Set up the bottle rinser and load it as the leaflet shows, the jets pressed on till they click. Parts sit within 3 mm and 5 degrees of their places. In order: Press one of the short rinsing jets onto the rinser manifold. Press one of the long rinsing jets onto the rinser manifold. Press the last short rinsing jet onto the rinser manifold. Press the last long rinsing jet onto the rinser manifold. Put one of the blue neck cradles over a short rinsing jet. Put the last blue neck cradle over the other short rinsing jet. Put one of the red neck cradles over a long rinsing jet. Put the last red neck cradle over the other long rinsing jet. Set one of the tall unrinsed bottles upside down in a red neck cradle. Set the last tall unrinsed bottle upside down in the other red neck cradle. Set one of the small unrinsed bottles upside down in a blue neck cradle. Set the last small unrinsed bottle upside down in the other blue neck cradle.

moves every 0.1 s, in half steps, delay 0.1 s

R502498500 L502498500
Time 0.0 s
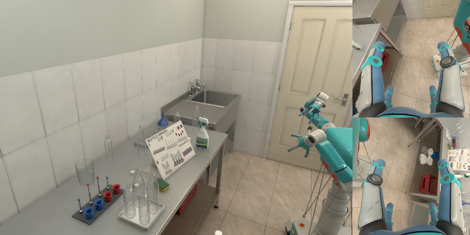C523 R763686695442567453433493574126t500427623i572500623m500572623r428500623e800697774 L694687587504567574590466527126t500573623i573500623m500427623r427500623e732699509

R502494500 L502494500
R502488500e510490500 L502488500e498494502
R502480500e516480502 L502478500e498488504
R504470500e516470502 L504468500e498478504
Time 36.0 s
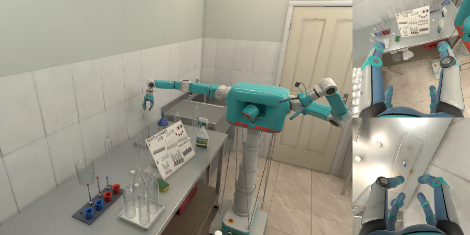C523 R439683735484599500434489574042t500472623i527500623m500527623r473500623e519638749 L651617561431567528505466594126t500573623i573500623m500427623r427500623e733631572

B502500500
B506500500
B513500500
B520500500
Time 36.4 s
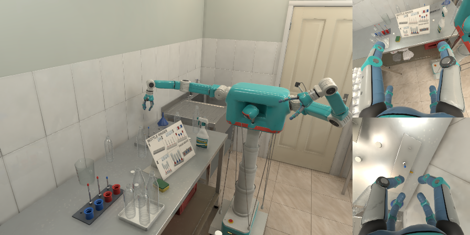C523 R439683734484599500434489574042t500472623i527500623m500527623r473500623e518638748 L651617560431567528505466594126t500573623i573500623m500427623r427500623e732631571

B527500501
B533500501
B540500501
B546500501
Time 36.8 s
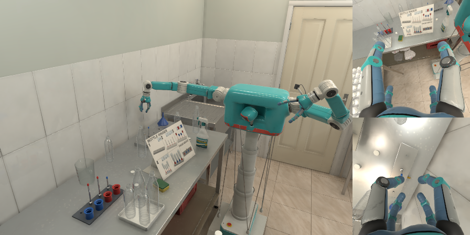C523 R433683723484599500434489574042t500472623i527500623m500527623r473500623e513638739 L645617548431567528505466594126t500573623i573500623m500427623r427500623e727631561

B552500502
B557500502
B561500502
B565500502
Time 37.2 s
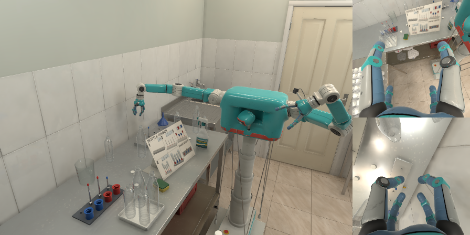C523 R422683702484599500434489574042t500472623i527500623m500527623r473500623e503638719 L634617528431567528505466594126t500573623i573500623m500427623r427500623e717631542

B568501502
B571501502
B572501500
B574501499
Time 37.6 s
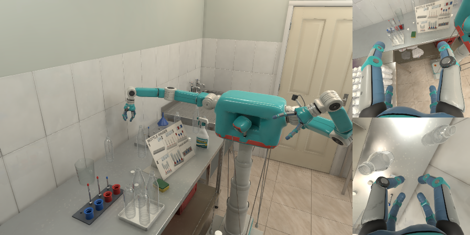C523 R408683674484599500433489574042t500472623i527500623m500527623r473500623e489638693 L622617501431567528504466594126t500573623i573500623m500427623r427500623e705631517

B574501499
B574501499
B572500499
B570500499
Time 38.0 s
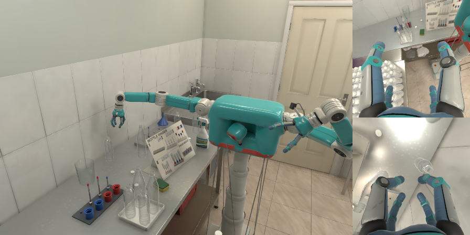C523 R395683648484599500433489573042t500472623i527500623m500527623r473500623e474638664 L609617477431567527504466594126t500573623i573500623m500427623r427500623e691631489

B569500499
B564500499
B561500500
B556500500
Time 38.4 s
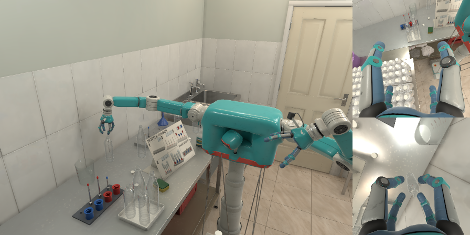C523 R380683619484599500433489573042t500472623i527500623m500527623r473500623e461638638 L595617447431567527504465594126t500573623i573500623m500427623r427500623e678631463

B552500500
B546500501
B539500501
B533500501
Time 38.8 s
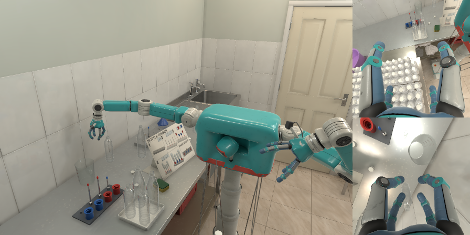C523 R371683600484599500433489573042t500472623i527500623m500527623r473500623e451638618 L585617428431567527504465594126t500573623i573500623m500427623r427500623e668631443

B527500501
B520500501
B513500501
B506500501
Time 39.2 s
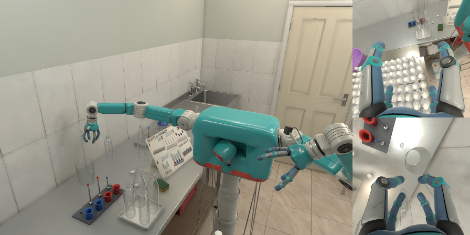C523 R366683591484599500433489573042t500472623i527500623m500527623r473500623e446638607 L580617419431567527504465594126t500573623i573500623m500427623r427500623e662631433

hold
hold
hold
hold
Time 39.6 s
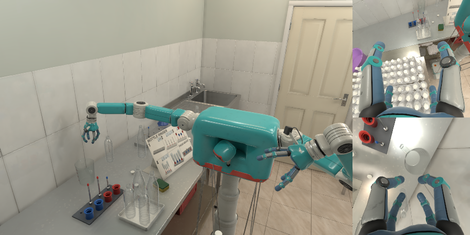C523 R366683590484599500433489573042t500472623i527500623m500527623r473500623e445638606 L580617419431567527504466594126t500573623i573500623m500427623r427500623e662631431

R508504482500498504500 B500500500
R519510462501496507500
R530522441500494509500
R537530420500494511500
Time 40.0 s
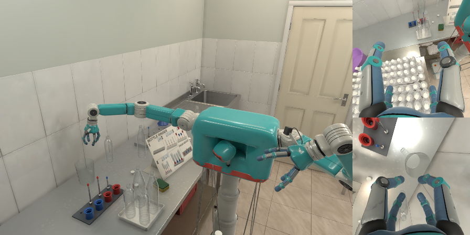C523 R368685586482598500432487572042t500472623i527500623m500527623r473500623e446638608 L580617419431567527504466594126t500573623i573500623m500427623r427500623e662631431

R541538411500494511500
R542542409500492511500
R542548409500492511500
R540552413500492511500
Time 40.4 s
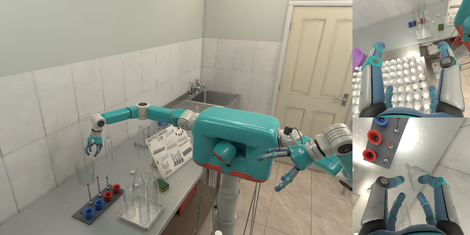C523 R377695565473596499429481568042t500472623i527500623m500527623r473500623e448642612 L580617419431567527504466594126t500573623i573500623m500427623r427500623e662631431

R536558418500494509500
R531562429499494508500
R524556451499494506500
R513544475500496504500
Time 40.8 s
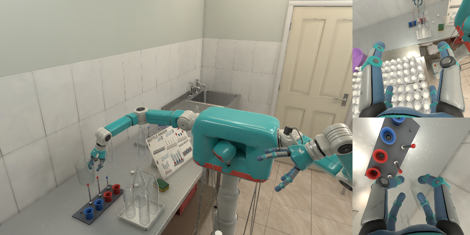C523 R384708549467594497427477565042t500472623i527500623m500527623r473500623e446648608 L580617419431567527504466594126t500573623i573500623m500427623r427500623e662631431

R505524493
R503508499
hold
hold
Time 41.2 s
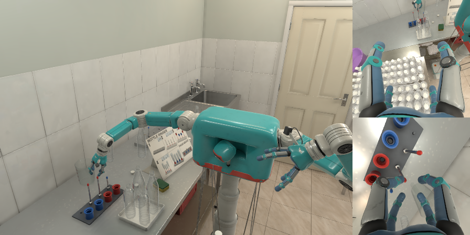C523 R385713547466594497427476564042t500472623i527500623m500527623r473500623e446653606 L580617419431567527504466594126t500573623i573500623m500427623r427500623e662631431

hold
hold
R498496504
hold
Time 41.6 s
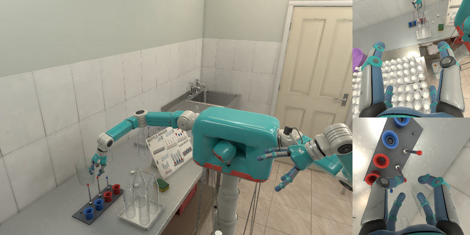C523 R385713547466594497427476564042t500472623i527500623m500527623r473500623e446653606 L580617419431567527504466594126t500573623i573500623m500427623r427500623e662631431

hold
hold
R503512499t500509500i492500500m500492500r508500500
R505528498497500501500t500513500i488500500m500488500r512500500
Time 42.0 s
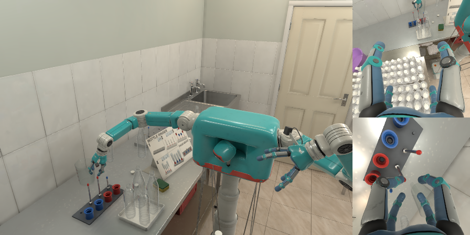C523 R385713547466594497427475564041t500472623i527500623m500527623r473500623e446653606 L580617419431567527504466594126t500573623i573500623m500427623r427500623e662631431

R507542499t500507500i493500500m500493500r507500500
R509550500t500505497i493500497m500492497r507500497
R505554498t500503500i496500500m500496500r503500500
R503552499t500503499i496500499m500496499r503500499
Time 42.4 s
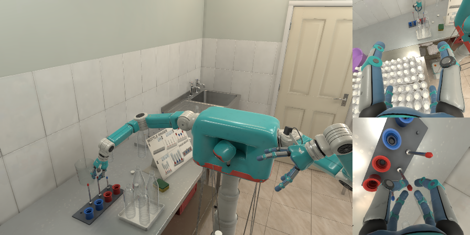C523 R386721546465594496427476564022t500483623i518500623m500518623r482500623e447658606 L580617419431567527504466594126t500573623i573500623m500427623r427500623e662631431

R501544498t500505498i493500497m500493497r507500497
R502534501t500500501i500500501m500500501r501500501
R502516501t500501500i499500500m500499500r501500500
Rt500504499i495500498m500495498r505500498
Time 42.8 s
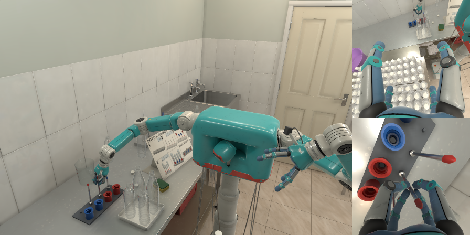C523 R387731546465594496427476564014t500486622i514500622m500513622r486500622e448664604 L580617419431567527504466594126t500573623i573500623m500427623r427500623e662631431

Rt500499501i501500501m500502501r499500501
hold
Ri504500502m500504502
hold
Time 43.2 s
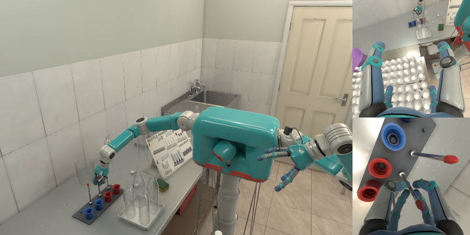C523 R387731546465594496427476564014t500486623i513500622m500513622r487500622e448665604 L580617419431567527504466594126t500573623i573500623m500427623r427500623e662631431

hold
hold
hold
Rt500501500i499500500r501500500
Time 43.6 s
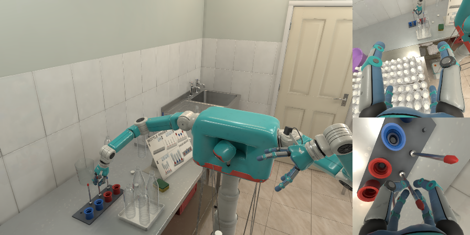C523 R387731546465594496427476564016t500485624i515500623m500515623r485500623e448665604 L580617419431567527504466594126t500573623i573500623m500427623r427500623e662631431

Rt500506499i495500500m500495500r505500500
hold
Rt500505500i495500500m500495500r505500500
Rt500504500i495500500m500495500r505500500
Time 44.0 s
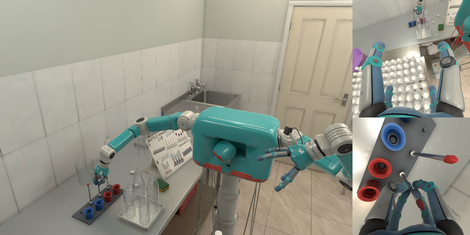C523 R387731546465594496427476564008t500490623i511500623m500511623r489500623e448665604 L580617419431567527504466594126t500573623i573500623m500427623r427500623e662631431

Rt500499500i495500500m500499500r505500500
Rt500501500i498500499m500497499r502500499
Rt500505497i493500495m500492495r507500495
R499500502t500507496i491500494m500490494r509500494
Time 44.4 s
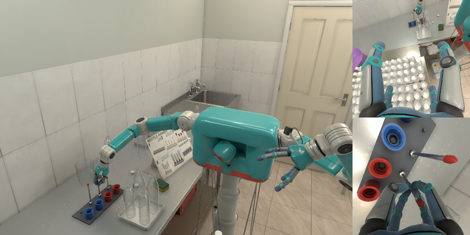C523 R387731546465594496427476564006t500491623i510500624m500510624r490500624e448664604 L580617419431567527504466594126t500573623i573500623m500427623r427500623e662631431

R499490502t500506497m500491495
R502476501i492500496e496480505
R502456501
R499438502
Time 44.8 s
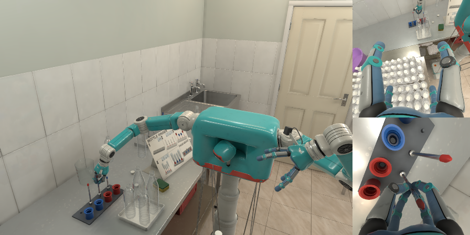C523 R387729546465594496427476564004t500492623i509500623m500509623r491500623e448663604 L580617419431567527504466594126t500573623i573500623m500427623r427500623e662631431

R499418502
R501398503
R501386503
R501384503
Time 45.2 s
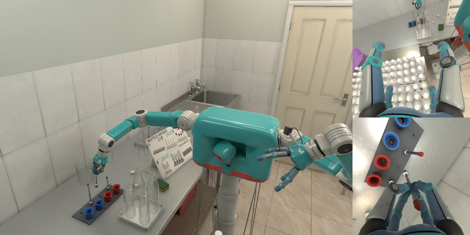C523 R386713546465594496427476564004t500492623i509500623m500509623r491500623e446653607 L580617419431567527504466594126t500573623i573500623m500427623r427500623e662631431

R501384503
R501384503
R501384503
R500382504
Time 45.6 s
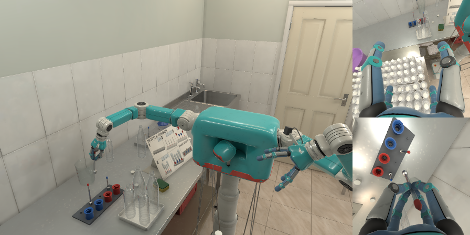C523 R387689546465594496427476564004t500492623i509500623m500509623r491500623e446640608 L580617419431567527504466594126t500573623i573500623m500427623r427500623e662631431

R500384504
R501386503
R501398503
R501414503
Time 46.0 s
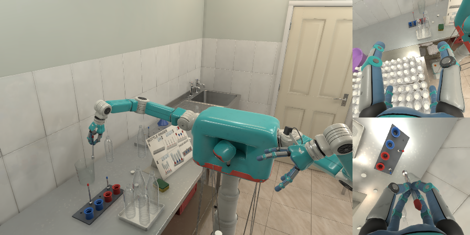C523 R387662546465594496427476564004t500492623i509500623m500509623r491500623e446631606 L580617419431567527504466594126t500573623i573500623m500427623r427500623e662631431

R501444503
R500474500
hold
hold
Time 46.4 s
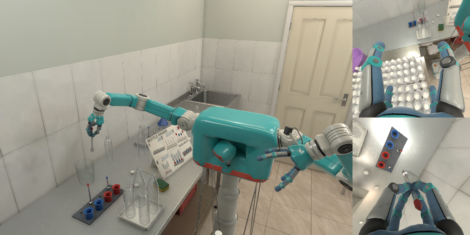C523 R387652546465594496427475564004t500492623i509500623m500509623r491500623e446625604 L580617419431567527504466594126t500573623i573500623m500427623r427500623e662631431

hold
R501498503t500506496i493500496r508500496
hold
B495500500
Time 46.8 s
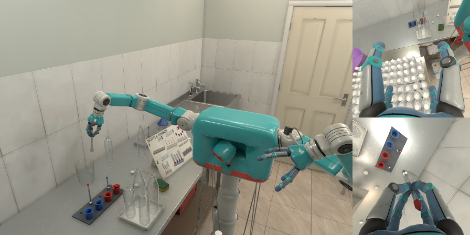C523 R387652547465594496427475564004t500492623i509500623m500509623r491500623e446625604 L580617419431567527504466594126t500573623i573500623m500427623r427500623e662631431

B488500500
B481500500
B473500499
B465500499
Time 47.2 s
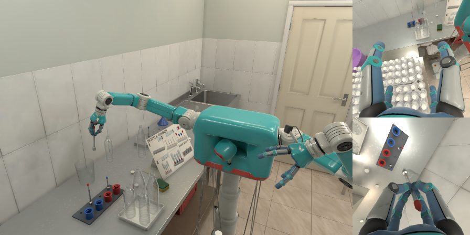C523 R388653550465594497427475564004t500492622i509500623m500509623r491500623e448625608 L582617422431567527504465594126t500573623i573500623m500427623r427500623e664631435

B458500499
B452500499
B446500499
B441500498
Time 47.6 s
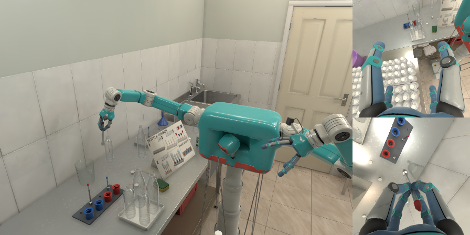C523 R396653566465594497427475564004t500492622i509500623m500509623r491500623e456625624 L590617438431567527504465594126t500573623i573500623m500427623r427500623e672631451

B436500498
B432500498
B429500498
B428500498
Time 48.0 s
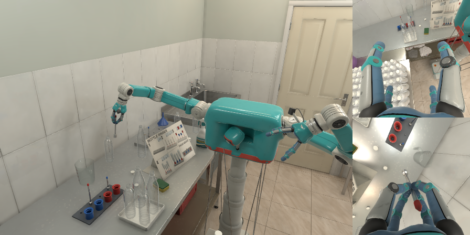C523 R410653594465594497428475564004t500492622i509500623m500509623r491500623e469625648 L603617466431567528504465594126t500573623i573500623m500427623r427500623e684631475

B428500498
B428500498
B429500498
B431500499
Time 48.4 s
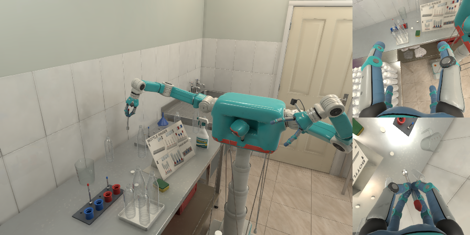C523 R423653619465594497428475565004t500492622i509500623m500509623r491500623e483625676 L616617490431567528504466594126t500573623i573500623m500427623r427500623e697631502

B434500499
B437500499
Ri494501497r508501496 B442500498
B447500498
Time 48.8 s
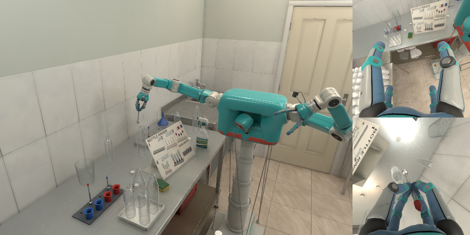C523 R438652648465594497428475565004t500492622i509500623m500509623r491500623e496625702 L630617518431567528505466594126t500573623i573500623m500427623r427500623e710631527

B453500499
B460500499
B467500499
B475500499
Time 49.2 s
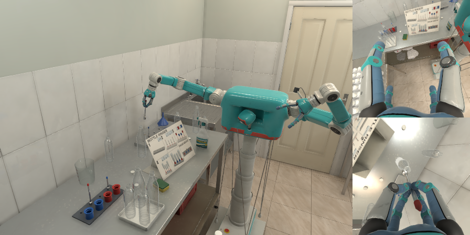C523 R446652665465594497428475565004t500492622i509500623m500509623r491500623e506625720 L639617536431567528505466594126t500573623i573500623m500427623r427500623e719631545

B482500499
B490500499
hold
hold
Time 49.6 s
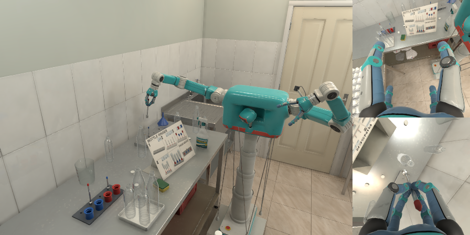C523 R449652671465594497428475565004t500492622i509500623m500509623r491500623e509625728 L642617541431567528505466594126t500573623i573500623m500427623r427500623e723631552

hold
hold
hold
hold
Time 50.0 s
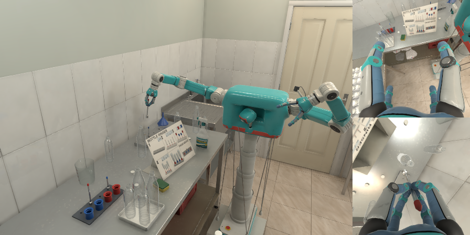C523 R449653671465594497428475565004t500492622i509500623m500509623r491500623e510625728 L641617541431567528505466594126t500573623i573500623m500427623r427500623e723631552

hold
hold
hold
hold
